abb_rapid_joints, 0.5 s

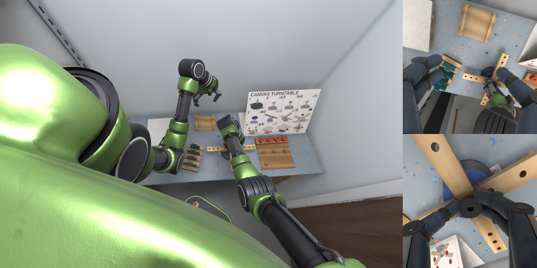R joints -42 29 49 -32 -98 -57, 497 84 91, 0 3 -100, -18 98 3, 20, tips 0 -20 144, 12 14 146, -12 20 147. L joints 14 12 117 31 -101 132, 537 293 334, 5 9 -99, 71 -71 -2, 74, tips 0 46 145, 12 -45 147, -12 -45 147. Torso joints 843. Base. Camera 88 37 978, 39 24 -89, 53 -85 0
T_ROB_R: MoveAbsJ [-42.3,29.3,48.6,-32.5,-98.4,-56.8], vmax, fine, tool0;
T_ROB_R: g_MoveTo 19.8;
T_ROB_R: Set_thumb [0.0,-20.0,143.8];
T_ROB_R: Set_index [11.5,14.1,145.8];
T_ROB_R: Set_middle [-11.5,19.6,146.6];
T_ROB_L: MoveAbsJ [14.3,11.9,116.8,30.5,-100.8,131.8], vmax, fine, tool0;
T_ROB_L: g_MoveTo 73.7;
T_ROB_L: Set_thumb [0.0,45.9,145.5];
T_ROB_L: Set_index [11.5,-45.0,147.0];
T_ROB_L: Set_middle [-11.5,-45.0,147.0];
Set_torso [842.5];
Set_base [0.0,0.0,0.0];

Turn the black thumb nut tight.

T_ROB_R: MoveAbsJ [-35.3,36.4,37.0,4.1,-109.6,6.4], vmax, fine, tool0;
T_ROB_R: g_MoveTo 5.2;
T_ROB_R: Set_thumb [0.0,-1.2,136.5];
T_ROB_R: Set_index [11.5,-2.9,138.9];
T_ROB_R: Set_middle [-11.5,-0.4,138.6];
T_ROB_L: MoveAbsJ [14.1,11.8,117.0,30.4,-100.8,132.0], vmax, fine, tool0;
T_ROB_L: g_MoveTo 73.9;
T_ROB_L: Set_thumb [0.0,45.8,145.9];
T_ROB_L: Set_index [11.5,-45.3,147.0];
T_ROB_L: Set_middle [-11.5,-45.3,147.0];
Set_base [0.1,0.0,0.0];
